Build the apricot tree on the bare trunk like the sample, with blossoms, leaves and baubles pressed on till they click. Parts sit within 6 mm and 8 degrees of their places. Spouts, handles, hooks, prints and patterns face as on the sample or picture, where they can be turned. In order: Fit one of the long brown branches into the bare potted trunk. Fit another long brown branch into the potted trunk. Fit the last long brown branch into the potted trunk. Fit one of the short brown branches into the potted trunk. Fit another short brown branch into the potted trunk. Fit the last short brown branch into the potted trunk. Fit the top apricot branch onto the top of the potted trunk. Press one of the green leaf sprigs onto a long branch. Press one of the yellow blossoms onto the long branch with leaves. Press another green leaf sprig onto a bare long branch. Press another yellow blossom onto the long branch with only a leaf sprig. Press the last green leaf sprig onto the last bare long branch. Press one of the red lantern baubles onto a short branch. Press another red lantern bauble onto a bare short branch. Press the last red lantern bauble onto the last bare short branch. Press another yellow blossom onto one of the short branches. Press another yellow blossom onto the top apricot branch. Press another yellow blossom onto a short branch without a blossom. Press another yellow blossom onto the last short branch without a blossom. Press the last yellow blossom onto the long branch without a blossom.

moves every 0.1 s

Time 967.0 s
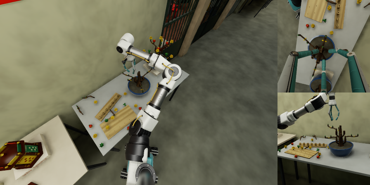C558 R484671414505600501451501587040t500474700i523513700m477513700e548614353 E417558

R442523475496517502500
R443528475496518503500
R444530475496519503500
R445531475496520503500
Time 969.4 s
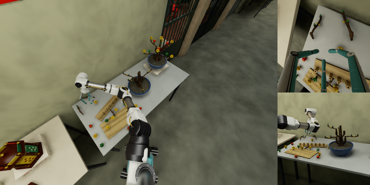C559 R372733365487594469574530560040t500474700i523513700m477513700e466689362 E417558

R442522474498509500500
R446517475499505500500
R452513478
R463508482
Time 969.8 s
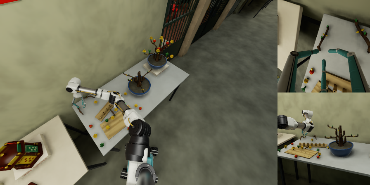C558 R351742356486593467580531552040t500474700i523513700m477513700e448690351 E417558

R473505486
R484502491
hold
hold
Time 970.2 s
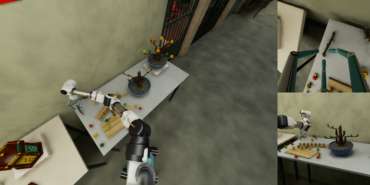C558 R343743353485593467580531552040t500474700i523513700m477513700e441688346 E417558

hold
hold
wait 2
R503498499
hold
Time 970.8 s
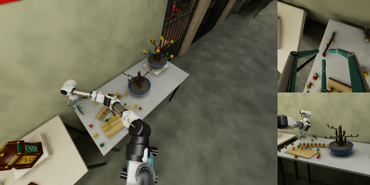C558 R343743353485593467580531552040t500474700i523513700m477513700e441689346 E417558

hold
R502498498
R502498498
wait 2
R503504495501500499500
R504510492
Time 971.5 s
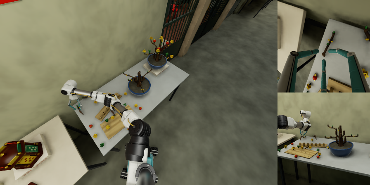C558 R344744353485593467580531552040t500474700i523513700m477513700e442689346 E417558

R506516488501500498500
R507517488t500503500i498499500m502499500
R507517488t500504499i494496498m506497498
R506514490t500502500i497498500m502498500e506507501
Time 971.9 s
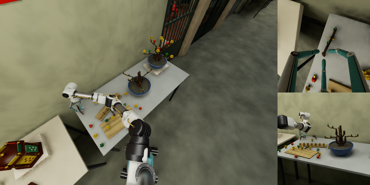C558 R346750350487594468580529552035t500476699i521512700m479512699e444693346 E417558

R505511493t500501500i498499500m501499500
R504506495t500505499i494497499m506496499
Rt500502500i499500500m502499500
Rt500503499i495497499m504498499
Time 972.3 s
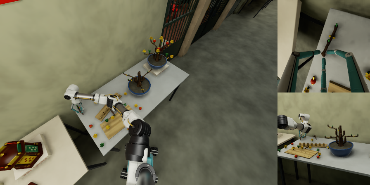C558 R347753348487594468580529552024t500480699i515509699m484509698e445695347 E417558

R501499498t500499501i503501501m497502501
Rt500501501i499499501m501500501
Rt500503501i497498501m503498501
Rt500505500
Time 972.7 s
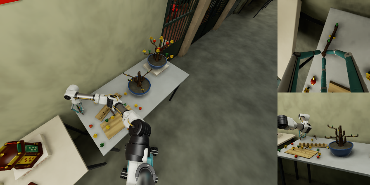C558 R346753348487594468580529552024t500481700i515509700m484509700e445695347 E417558

R501498499t500506500i495497500m505497500
Rt500505500i495497500m505497500
Rt500505500i495497500m505497500
Rt500503499i496498498m504498498
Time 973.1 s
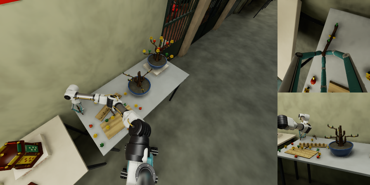C558 R346753348487594468580529552014t500486700i511506701m488507700e445695347 E417558

Rt500509497i489494495m511494495
Rt500514494i482489491m518490492
Rt500515494i480488491m518490492
hold
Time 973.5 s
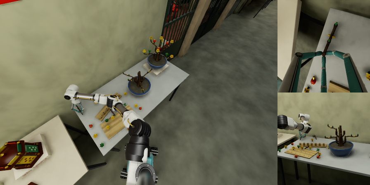C558 R346753348487594468580529552010t500489698i510507700m490506699e445695347 E417558

Rt500513495
Ri481487491
hold
hold
R501494499
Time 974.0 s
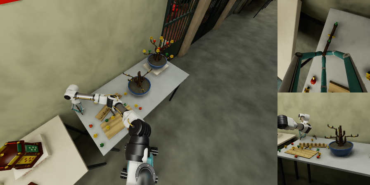C558 R346753348487594468580529552010t500488698i510506699m490506699e445695346 E417558

R501489499
R501480499
R502474498
R502469498
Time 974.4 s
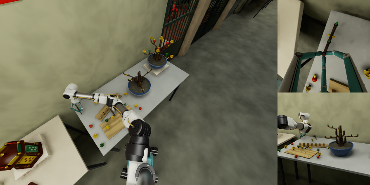C558 R346748348487594468580529552010t500489698i510506700m491506698e445693347 E417558

R502468498
R501471499
R501477499t500512496i480486490m517491493
R501486499
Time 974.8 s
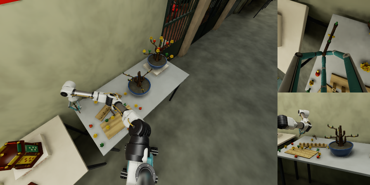C558 R347739348487594468580529552010t500488698i510506699m491506699e444690348 E417558

R501492499
Ri481486491
hold
hold
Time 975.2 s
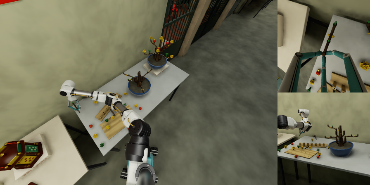C558 R346738348487594468580529552010t500488698i510506699m491506698e444690348 E417558

R501497499
R501492498e497495497
R501486498e496491493
R502479498e495484490
